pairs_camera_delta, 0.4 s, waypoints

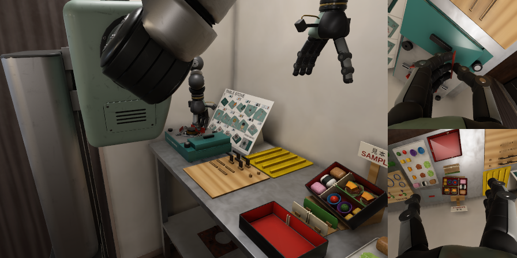R 337 -147 661, 2 94 34, -34 -31 89, 126, tips 0 -75 145, 23 74 147, 0 74 147, -23 74 147. L 31 -10 1263, 8 90 43, -52 41 -75, 0, tips 0 8 145, 23 -6 147, 0 -7 146, -23 -7 146. Base. Camera 1432, -3 -94 -34

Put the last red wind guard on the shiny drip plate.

R: position x=+0 y=+0 z=+0 rotation rx=-0.1 ry=+0.0 rz=+0.0 index index_x=+0 index_y=+0 index_z=+0 middle middle_x=+0 middle_y=+0 middle_z=+0 ring ring_x=+0 ring_y=+0 ring_z=+0 | L: position x=-49 y=-5 z=+69 rotation rx=+0.6 ry=-10.4 rz=-4.0 grip=+1 thumb thumb_x=+0 thumb_y=-16 thumb_z=-8 index index_x=+0 index_y=+9 index_z=-4 middle middle_x=+0 middle_y=+7 middle_z=-3 ring ring_x=+0 ring_y=+7 ring_z=-4 | base forward=+0 left=+0 turn_left=+0.0
